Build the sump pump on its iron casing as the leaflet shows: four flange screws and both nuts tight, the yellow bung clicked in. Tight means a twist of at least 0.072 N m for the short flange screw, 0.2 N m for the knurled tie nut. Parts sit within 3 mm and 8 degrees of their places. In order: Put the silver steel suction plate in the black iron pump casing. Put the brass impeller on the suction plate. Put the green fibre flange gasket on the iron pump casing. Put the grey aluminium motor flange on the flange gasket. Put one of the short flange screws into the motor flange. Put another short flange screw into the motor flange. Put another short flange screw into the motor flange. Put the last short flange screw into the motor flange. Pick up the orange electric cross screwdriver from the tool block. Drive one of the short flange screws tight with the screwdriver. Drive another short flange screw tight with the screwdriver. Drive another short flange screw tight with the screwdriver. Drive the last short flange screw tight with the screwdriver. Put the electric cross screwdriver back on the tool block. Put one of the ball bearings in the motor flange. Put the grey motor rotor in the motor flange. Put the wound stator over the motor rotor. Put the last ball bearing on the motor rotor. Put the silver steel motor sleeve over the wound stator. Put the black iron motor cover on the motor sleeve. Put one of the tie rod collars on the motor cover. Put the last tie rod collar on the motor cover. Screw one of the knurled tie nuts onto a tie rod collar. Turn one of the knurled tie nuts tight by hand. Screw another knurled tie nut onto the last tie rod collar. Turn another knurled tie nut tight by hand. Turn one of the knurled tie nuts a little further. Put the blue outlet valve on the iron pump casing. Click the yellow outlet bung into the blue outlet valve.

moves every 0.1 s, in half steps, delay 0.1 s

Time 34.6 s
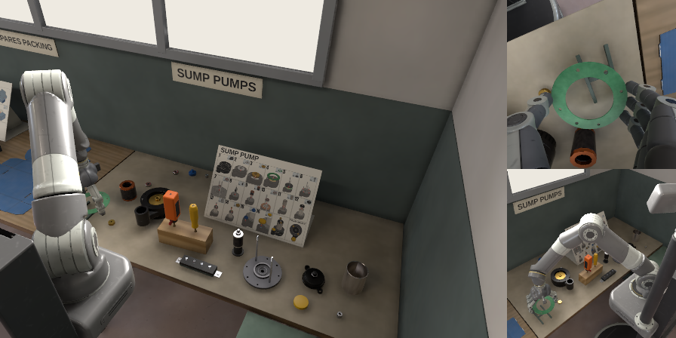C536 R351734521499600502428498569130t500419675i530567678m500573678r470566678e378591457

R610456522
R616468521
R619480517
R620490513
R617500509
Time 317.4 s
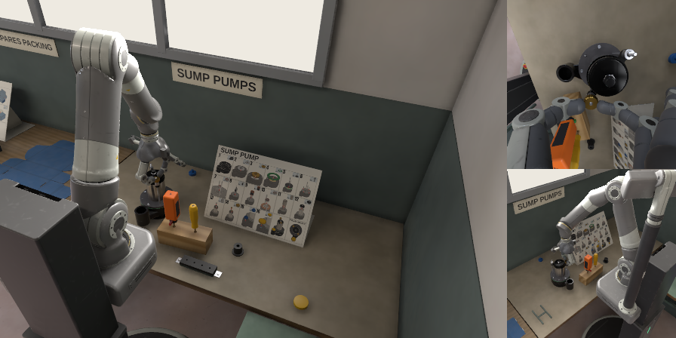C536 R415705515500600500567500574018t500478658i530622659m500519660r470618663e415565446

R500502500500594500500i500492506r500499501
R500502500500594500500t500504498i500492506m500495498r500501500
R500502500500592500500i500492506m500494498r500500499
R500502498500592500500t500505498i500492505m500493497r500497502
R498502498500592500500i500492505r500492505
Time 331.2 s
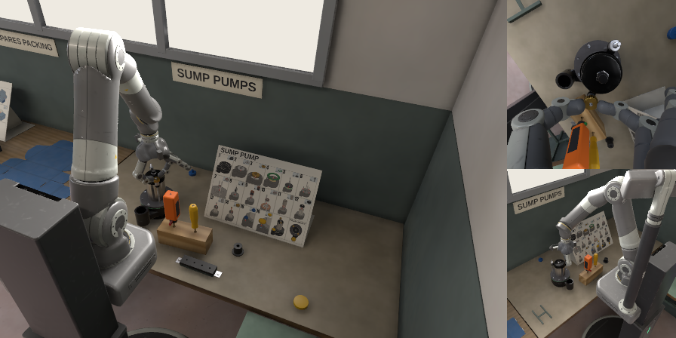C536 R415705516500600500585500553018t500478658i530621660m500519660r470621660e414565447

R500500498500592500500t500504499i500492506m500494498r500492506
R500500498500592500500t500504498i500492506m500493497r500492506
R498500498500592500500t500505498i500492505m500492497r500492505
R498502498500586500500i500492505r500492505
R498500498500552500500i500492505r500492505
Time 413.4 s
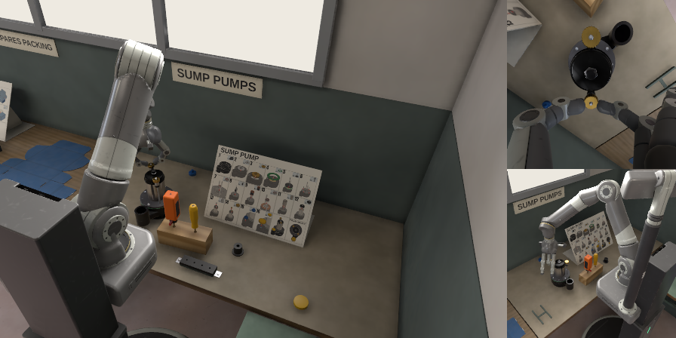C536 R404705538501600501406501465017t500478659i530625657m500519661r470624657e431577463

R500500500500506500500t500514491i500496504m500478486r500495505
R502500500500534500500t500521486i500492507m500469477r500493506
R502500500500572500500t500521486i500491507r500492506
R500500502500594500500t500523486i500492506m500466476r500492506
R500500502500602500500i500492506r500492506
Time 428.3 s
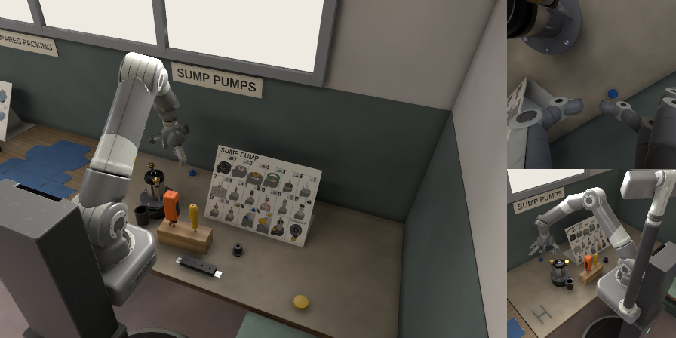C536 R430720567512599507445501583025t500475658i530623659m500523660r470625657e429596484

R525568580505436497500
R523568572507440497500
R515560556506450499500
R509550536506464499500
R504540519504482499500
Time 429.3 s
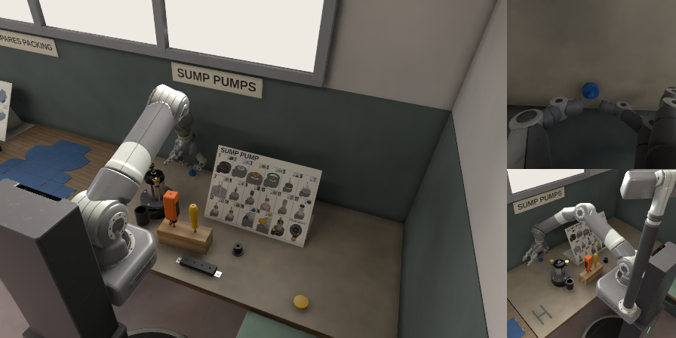C536 R436743588507598516407500537025t500475658i530623659m500523660r470625657e438619496

hold
hold
Rt500505500i500502498m500495500
hold
Rt500505500
Rt500503498i500502498m500495497r500498501
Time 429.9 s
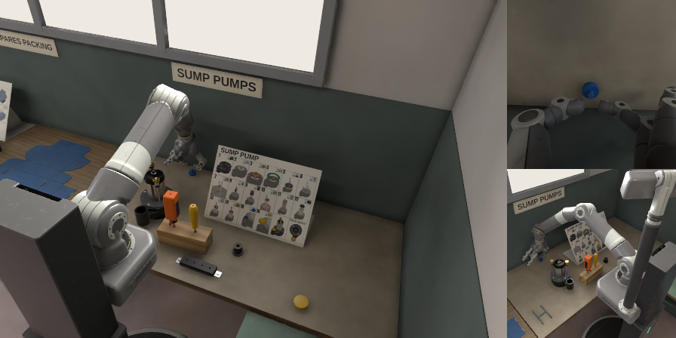C536 R436743589507598517407500537017t500478658i530622660m500519660r470625657e438619496

Rt500499500i500503497m500499500r500501500
Rt500501499i500502498m500496499r500500501
R500502498t500499500i500503497m500501501r500501499
R500512498t500501500i500505496
R500522498m500502501r500501499
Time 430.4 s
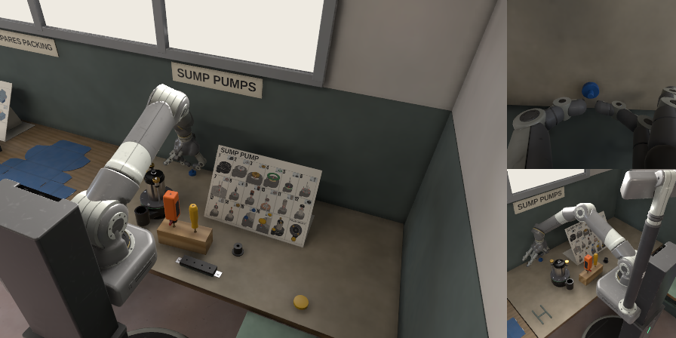C536 R436744588507598517407500537013t500480657i530621661m500516659r470623659e438620496

R498522498i500503497r500505496
R500516500r500505496
R500508500r500502498
hold
Rr500501499
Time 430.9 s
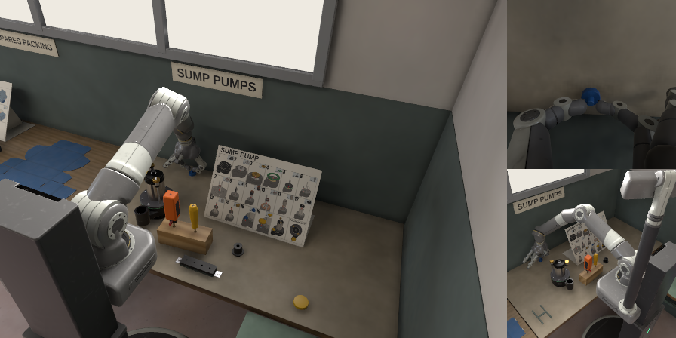C536 R436748588507598517407500537014t500480657i530624657m500517660r470623658e438622497

hold
Rt500505500m500495500r500502498
hold
Rm500495500
Rt500504500m500495500
Rt500500501m500499500
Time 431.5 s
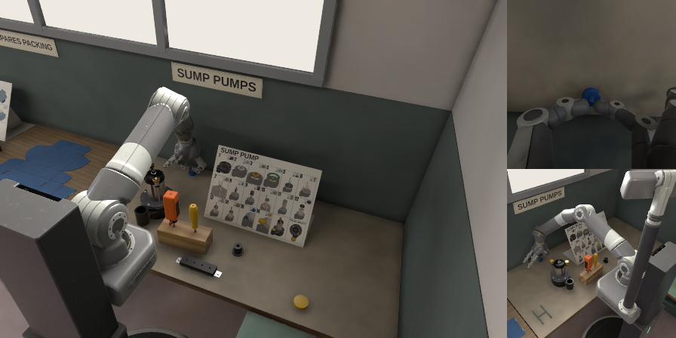C536 R436748588507598517407500537005t500484658i530624657m500513660r470622660e438622497

Rt500500499i500499501m500497498r500502498
Rt500502498i500494505m500494496r500499500
Rt500504497i500493506m500493496r500495504
Ri500492506r500493505
Rt500505497i500492506m500492496r500494504
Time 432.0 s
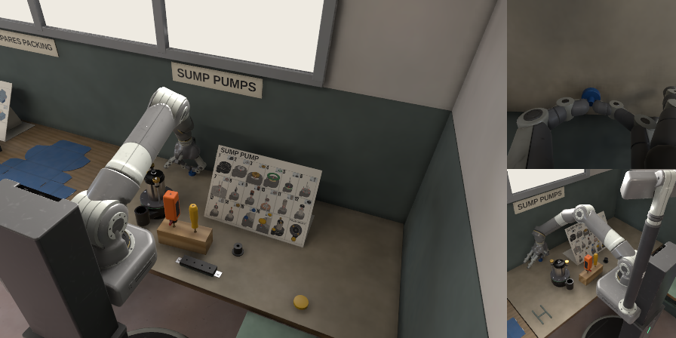C536 R436748588507598517407500537004t500484658i530619662m500512660r470615665e438622497

Ri500492506r500496502
Ri500492505
Ri500492505r500502498
R500494498i500492505
R498480498i500492505
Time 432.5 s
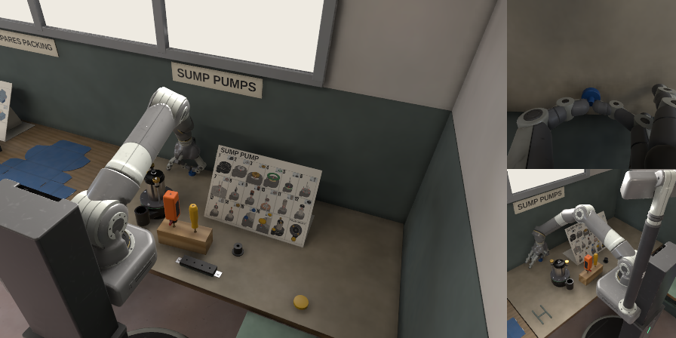C536 R436748588507598517407500537004t500484658i530607670m500512660r470603673e438622497

R496458491i500492504e507470485
R491428474
R485408454i500495502
R474402434500502502500
R468406422
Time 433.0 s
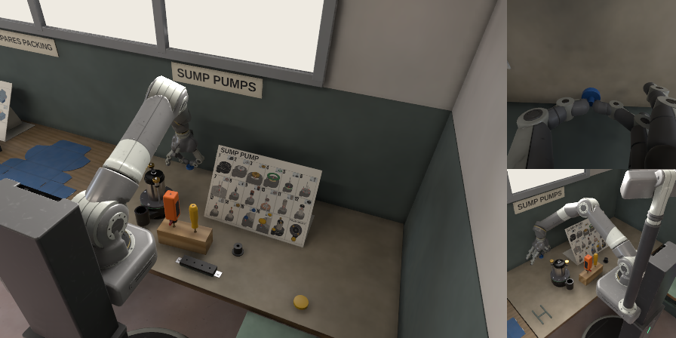C536 R433730580507598518407500537004t500484658i530597675m500512660r470602674e438603486

R468410414498502500500
R465414409
R463420407496504499500
R460424402
R459428400498504502500
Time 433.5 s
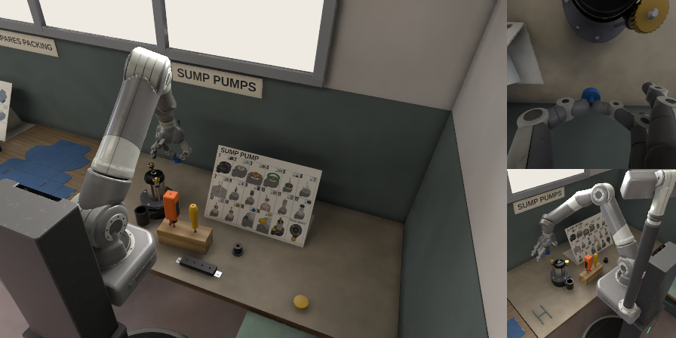C536 R423707556508598517408500539004t500484658i530596676m500512660r470602674e431577463

R457432398
R456442393498504502500
R452456391
R449476388496504499500
R451504388496506499500
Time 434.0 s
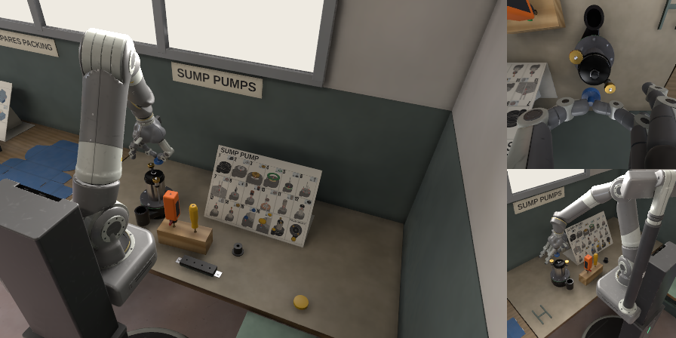C536 R411691527508598518409500542004t500484658i530596676m500512660r470602674e416562435

R454542401
R461576419498504502500
R472598444498504502500
R481604464
R488594479500502500500
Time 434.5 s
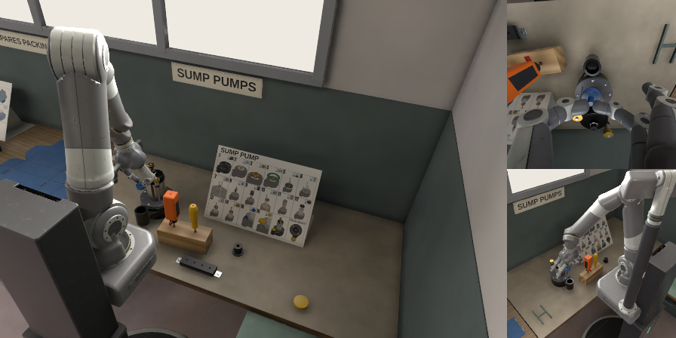C536 R401709504509598516411501546004t500484658i530596676m500512660r470602674e414563439

R492578488500502500500
R495556495
R500536498
R502516498
hold
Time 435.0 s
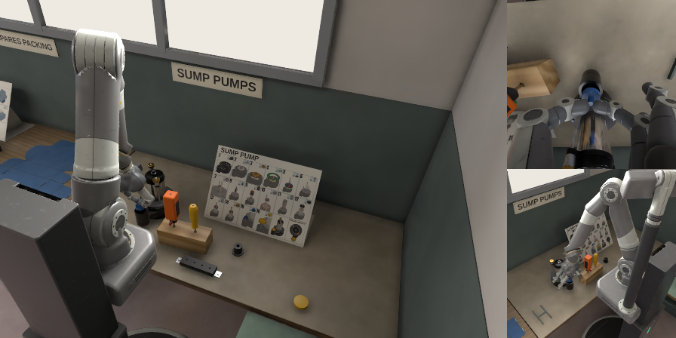C536 R400725502509598516411501547004t500484658i530596676m500512660r470602674e412568453

R500498500
hold
hold
R500500500
R500504500
R500510500
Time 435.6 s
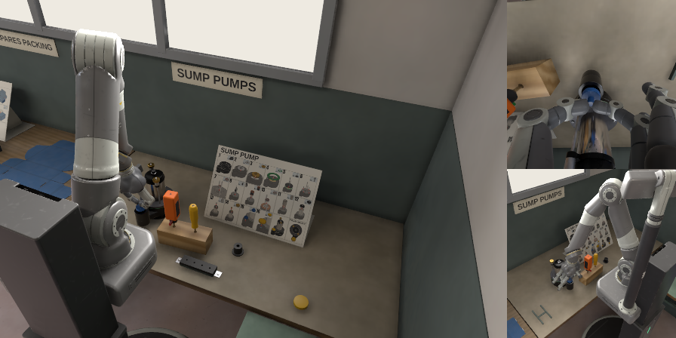C536 R400725502509598516411500546004t500484658i530596676m500512660r470602674e412568453

R502512500
R500510500
R500508500e504506509
R500510500
R502512500
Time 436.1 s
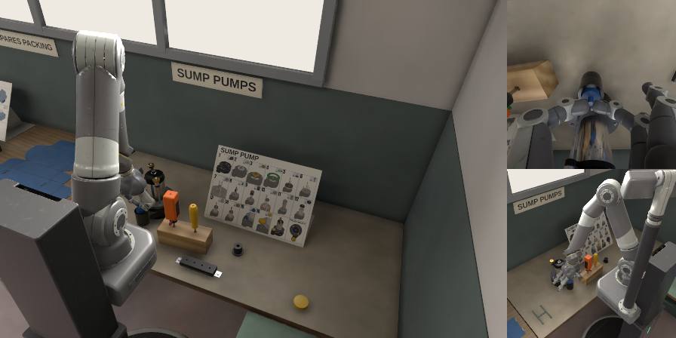C536 R400728502509598516411501546004t500484658i530596676m500512660r470602674e412570456

R500512500
R500510500
R500510500
R500508502
R500506502
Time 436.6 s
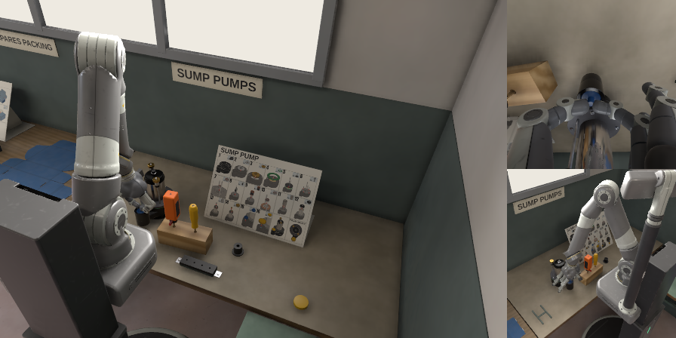C536 R400731502509598516411501546004t500484658i530596676m500512660r470602674e410571459

hold
R500502500
hold
hold
Rt500504498i500499500m500495498r500504498
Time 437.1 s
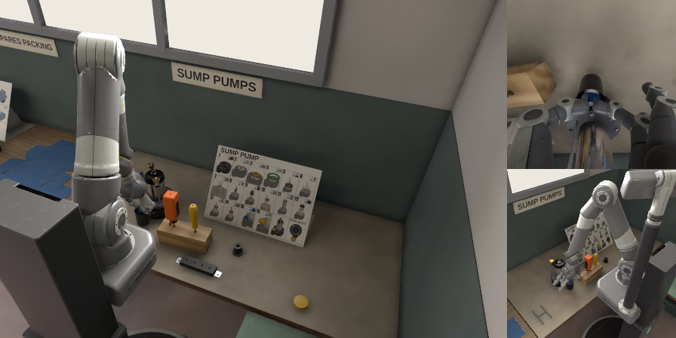C536 R400732502509598516411501546004t500484658i530596676m500512660r470602674e410572459

Rt500501499m500498499r500501499
Rt500499500i500501500m500501500r500499500
Rt500497500i500501500m500503500r500499501
Rt500496500m500504500
Rt500492500i500509495m500509500r500508496
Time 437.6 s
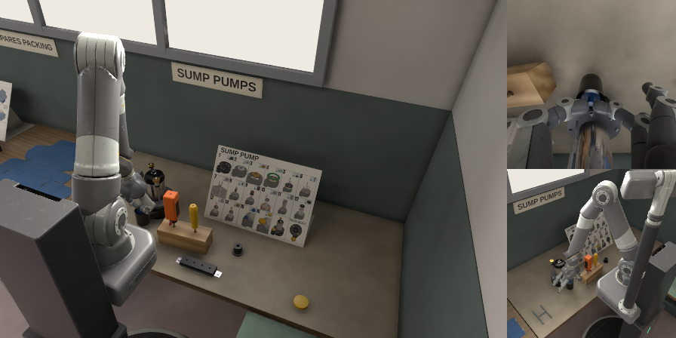C536 R400732502509598516411501546007t500483658i530596676m500513660r470603673e410572459

Rt500485500i500517490m500516500r500513491
Rt500481504i500517490m500522506r500509494
Rt500480513i500515490m500521516r500513490
Rt500482517i500512492r500509493
Rt500483516i500510493m500511511r500505496
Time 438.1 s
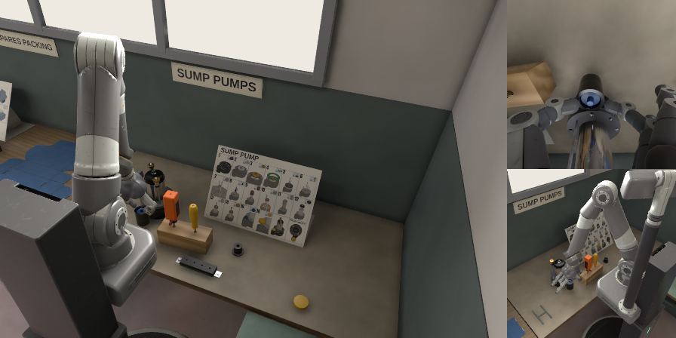C536 R399731502509598516411501546050t500467662i530616664m500540671r470615665e410571459

Rt500481513i500506495r500505496
Rt500481509m500503502r500505496
R506518501501502504500i500502498r500505496
Rt500480505r500505495
R508522500
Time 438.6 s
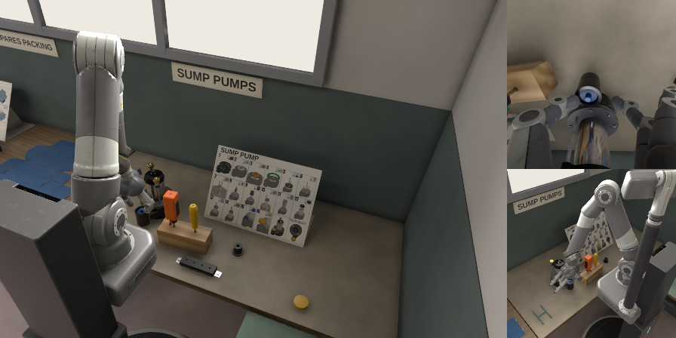C536 R399729502511598515411503546056t500468670i530622659m500547678r470621660e411571458

Rt500477505
Rt500474505
Rt500470506
Rt500469506
Rt500469506
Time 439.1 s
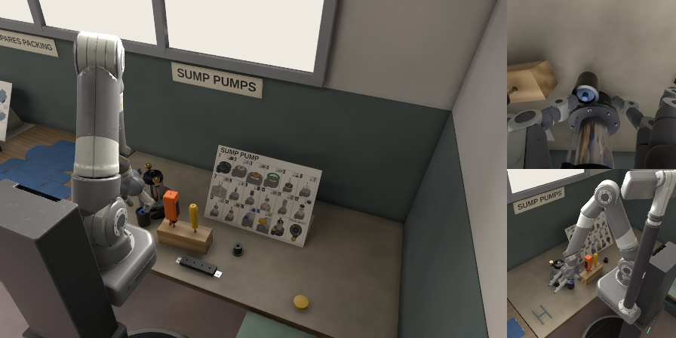C536 R399729503511598515411503546061t500463670i530623659m500547678r470625657e411571458

Rt500470505
R501500504t500500501
R498478500t500512500
R497466504500500502500t500515500
R487466514493500505500
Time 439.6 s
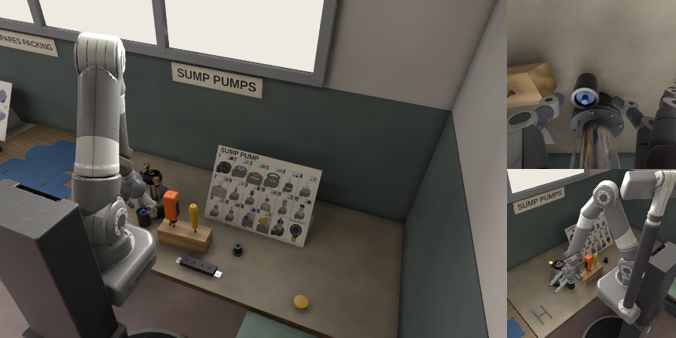C536 R400729502509598516412501547080t500444676i530623659m500547678r470625657e412570456

R472472519484500509500
R463484523482500511500
R459496522482500511500
R466506516486500507500
R484514509493500505500
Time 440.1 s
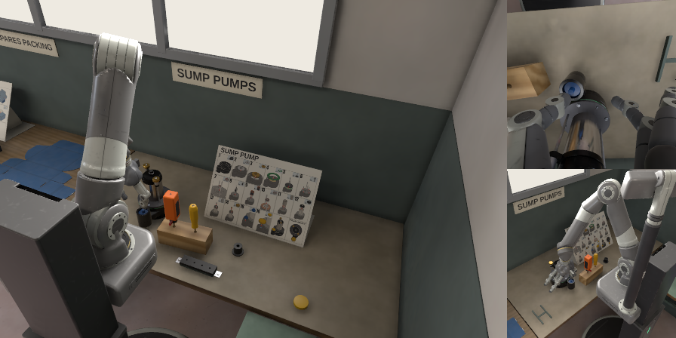C536 R391724507502600502412501547073t500451676i530623659m500547678r470625657e422574461

R495512503
hold
hold
hold
R503502496
R505504495
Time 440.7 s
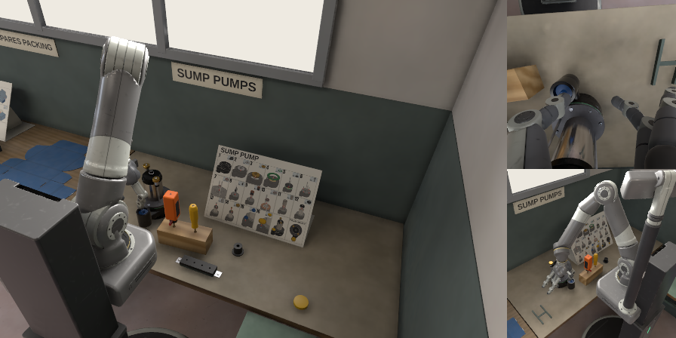C536 R390726508500600500411500546073t500451676i530623659m500547678r470625657e423575463

R505504493
R508504491500500502500
R505506493
R502508498
R500512500
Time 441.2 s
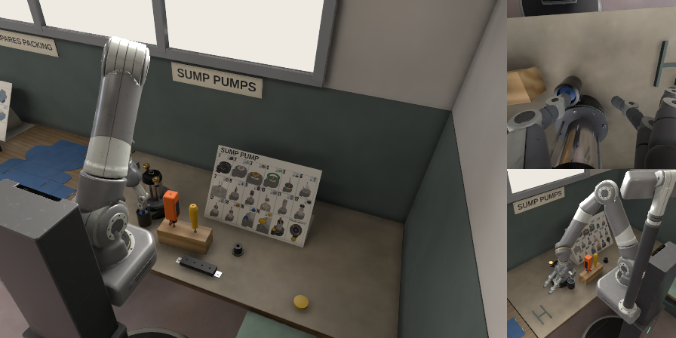C536 R391727506500600500411500547073t500451676i530623659m500547678r470625657e424576463

R500512500t500501499
R500512500
R500512500
R500512500
R500512500
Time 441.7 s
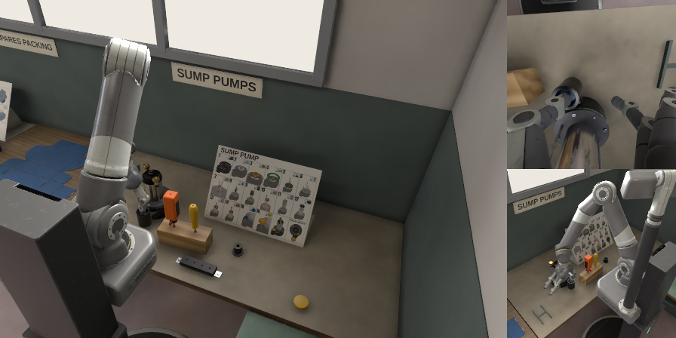C536 R391730506500600500411500546072t500452675i530623659m500547678r470625657e423577465

R500510500
R500500500t500500501
hold
Rt500500501
hold
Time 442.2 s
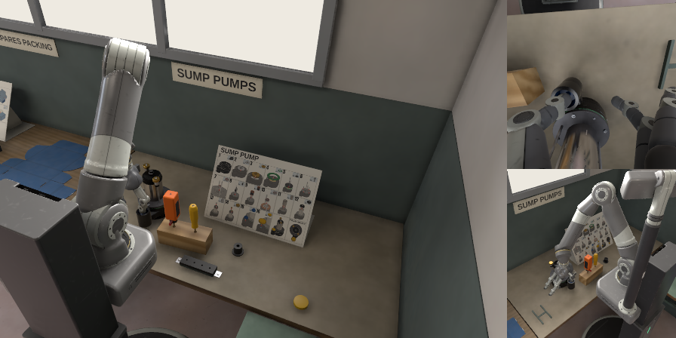C536 R391730506500600500411500546072t500452675i530623659m500547678r470625657e423577465

hold
Rt500499501
R500500500500500500500
hold
hold
hold
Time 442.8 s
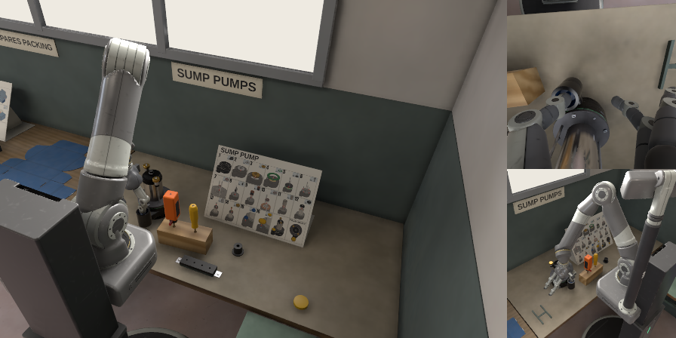C536 R391730506500600500411501546073t500451676i530623659m500547678r470625657e423577465

hold
Rt500498500m500502500
Rt500498499
R500492500
R500480500
R500476500
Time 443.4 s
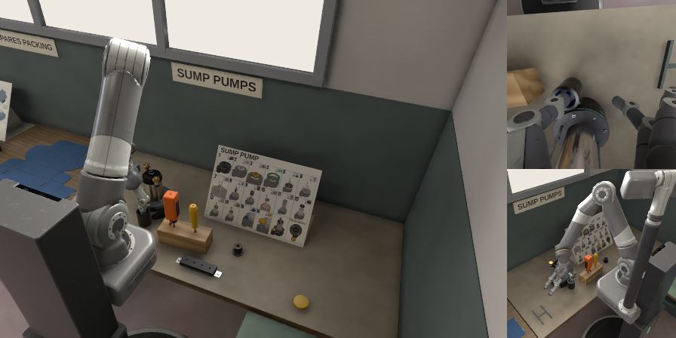C536 R391729506500600500411500546076t500449676i530623659m500548678r470625657e423576463

R500478500
R500484500
hold
hold
R500500500
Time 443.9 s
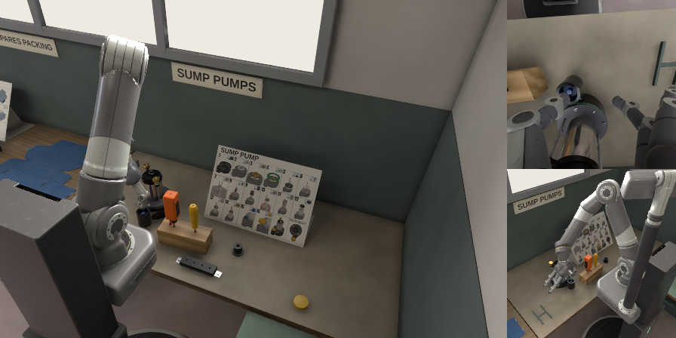C536 R391725506500600500411500546076t500449676i530623659m500549678r470625657e423574461

hold
hold
hold
R502478500t500507493i500502498m500492490
R508452500t500512487m500488485
R529426500t500513483m500488484
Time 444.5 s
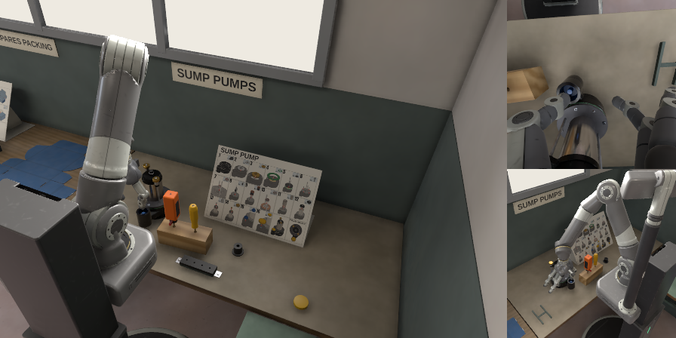C536 R391721506500600500411500546066t500453673i530623659m500543673r470625657e424571456

R549412500t500508494i500502498m500498500r500499501
R574414496t500498501m500499496r500500501e482460405
R593424492t500498500m500499496
R606440488t500499497
R617456484t500502497m500500499
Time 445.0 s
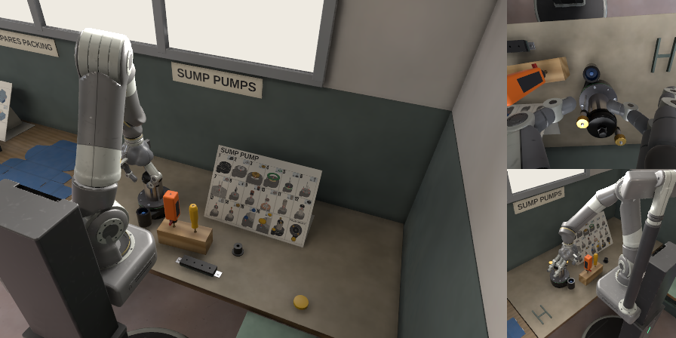C536 R410699505500600501411500546049t500462662i530621660m500534661r470625657e420562432

R623472477t500502500i500502498m500496499r500498502
R622484469500504500500t500500499i500503497m500499500r500500499
R620496462500518500500t500501500m500498499r500499500
R618506458498534498500t500500498i500505496m500502500r500501499
R615516453498546498500r500503497
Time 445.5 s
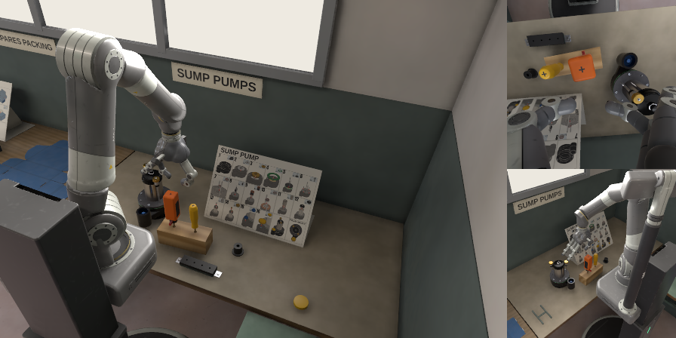C536 R443694497499600501416499554046t500463659i530621660m500532660r470620661e421561425

R612520449498548498500t500500499r500503497
R607526442498532498500i500501499r500505496
R604530439500516498500
R602534437r500505496
R599536432498502498500
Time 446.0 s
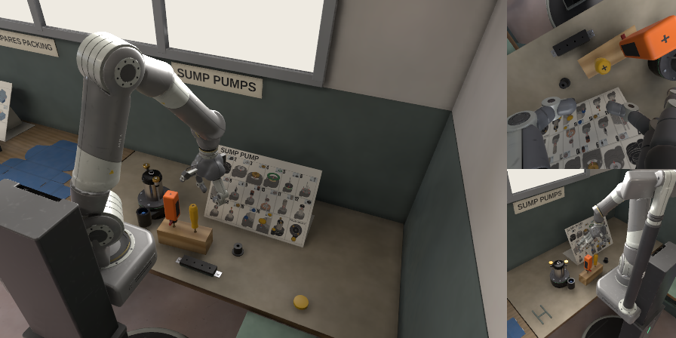C536 R474701482499600501436499577047t500463658i530625657m500534660r470623659e434564424

R596540429e562520486
R593542431
R592542426
R590542426
R587546423
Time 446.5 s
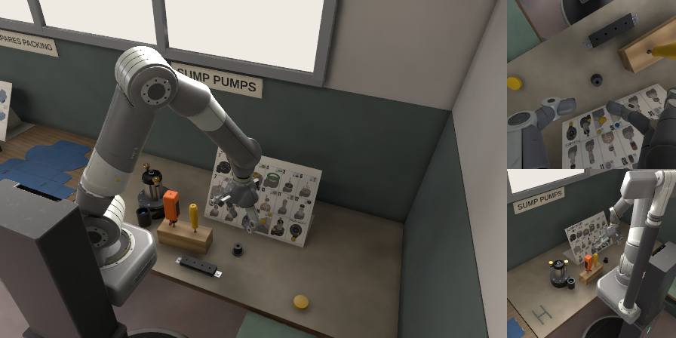C536 R501712462499600500436499577047t500463658i530625657m500534660r470625657e452570420

R587548423
R585546423
R583546423
R583550423
R581552420
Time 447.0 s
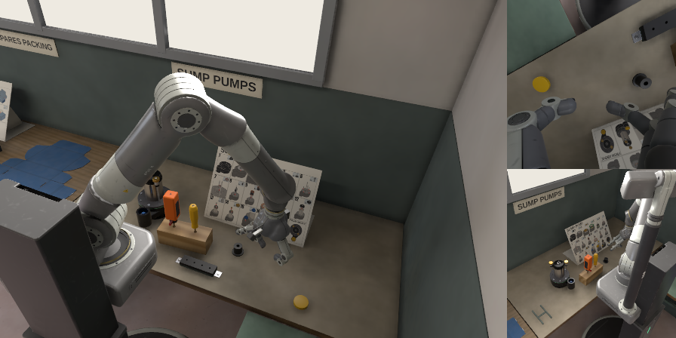C536 R525726440499600500436499577047t500463658i530625657m500534660r470625657e470582411

R576552423
R571552428
R559550440
R543546458
R525538478
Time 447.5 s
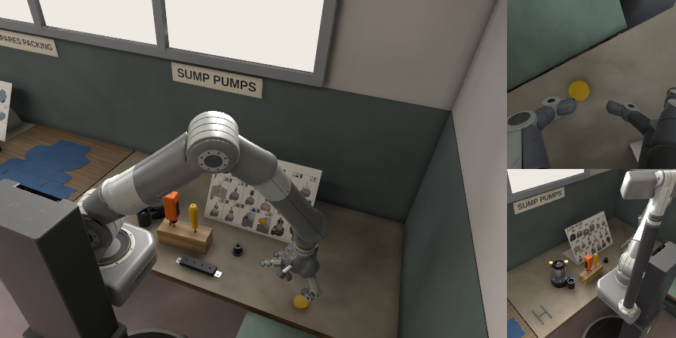C536 R544740421499600500436499577047t500463658i530625657m500534660r470625657e484597402

R510530492
R502516498
hold
hold
hold
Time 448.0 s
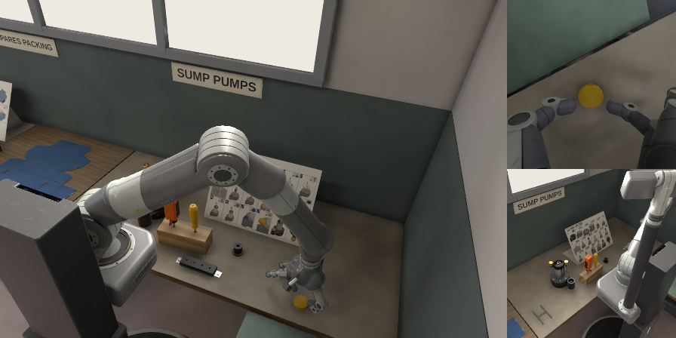C536 R546746419500600500436500577047t500463658i530625657m500534660r470625657e486600402

R500500500
R500506500
R498516498
R498522498
R498520500
